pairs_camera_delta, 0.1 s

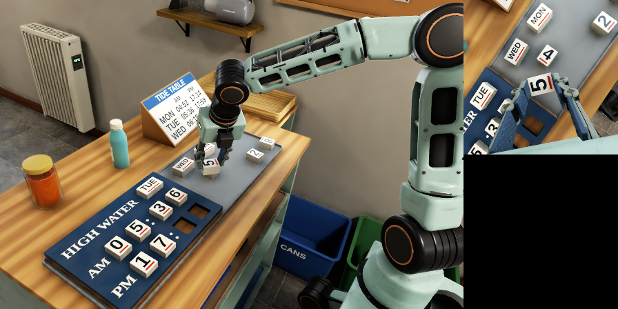R -55 14 866, -20 54 82, 95 -11 31, 45. Base. Camera 638, 9 -81 -58

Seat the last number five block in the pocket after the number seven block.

position x=-19 y=+32 z=-46 rotation rx=-2.0 ry=+13.9 rz=+10.5 grip=-5 | base forward=+0 left=+0 turn_left=+0.0
